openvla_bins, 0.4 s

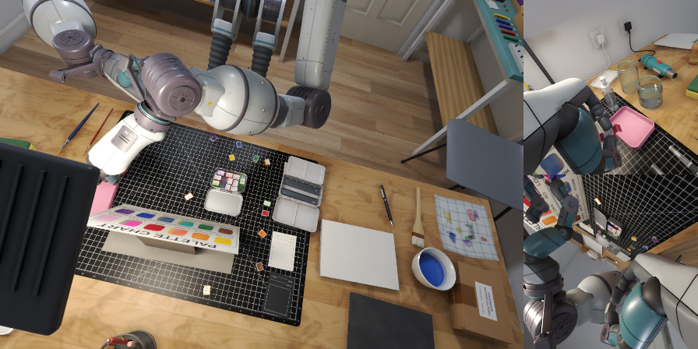R -206 -210 558, 83 -3 -55, 46 59 66, 3, tips 24 41 133, 27 74 136, 9 56 79. L -320 -11 569, -41 35 84, 48 -70 53, 2, tips 25 -41 133, 27 -72 135, 9 -56 78. Base. Camera 654, 17 -46 -87

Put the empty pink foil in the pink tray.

128 128 128 128 128 128 1 128 128 128 128 128 128 128 128 128 90 158 157 107 166 124 0 128 128 128 128 128 128 128 128 128 128 128 128
